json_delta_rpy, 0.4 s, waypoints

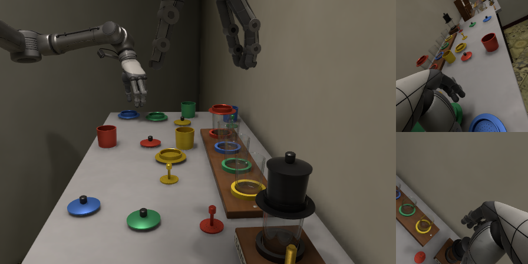R 684 -119 296, 0 0 -100, 94 34 0, 104, tips 9 -10 133, 25 112 135, 7 113 135, -11 113 131. L 416 564 66, 1 -1 -100, -63 78 -1, 72, tips 11 -6 134, 25 -95 135, 7 -95 135, -11 -43 71. Camera 704 -569 344, -4 95 -32, 100 5 2

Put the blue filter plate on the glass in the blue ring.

{"right": {"position": {"x": 0.4, "y": 0.0, "z": -0.3}}, "left": {"position": {"x": -24.2, "y": 16.5, "z": -25.8}, "rotation": {"roll": 0.3, "pitch": 0.4, "yaw": 0.8}, "thumb": {"thumb_x": -0.2, "thumb_y": -0.6, "thumb_z": 0.0}, "index": {"index_x": 0.5, "index_y": 0.1, "index_z": 0.0}, "middle": {"middle_x": 0.0, "middle_y": 0.9, "middle_z": 0.0}, "ring": {"ring_x": 0.0, "ring_y": 0.0, "ring_z": -0.3}}}
